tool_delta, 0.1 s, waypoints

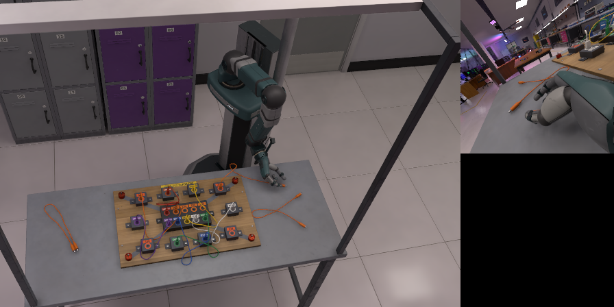R 416 1813 1347, 84 39 -37, -41 0 -91, 16, tips 15 25 124, 15 69 125, 7 43 74. Base. Camera 1846, 8 77 63, 100 -10 0

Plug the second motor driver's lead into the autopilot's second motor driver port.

R484501508499499500494t500505500i500496500m500501500 B500500500
